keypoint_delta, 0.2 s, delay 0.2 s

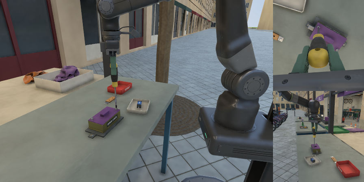R -93 170 636, 0 100 0, 16 0 -99, 31. Base. Camera 404, 0 38 93, 100 0 0

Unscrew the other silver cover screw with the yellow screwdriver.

R501507501512499468486499531 B500500500
